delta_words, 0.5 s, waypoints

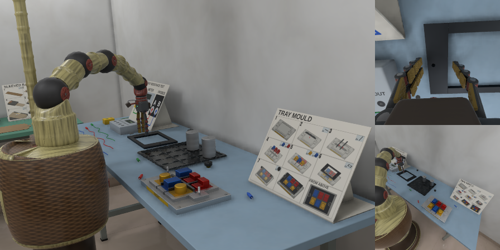R -290 546 2254, -1 100 1, 44 1 -90, 74. Base. Camera 1376, -2 23 97, 100 7 0

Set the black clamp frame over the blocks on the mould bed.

R down 10 tipaway 0 B500500500
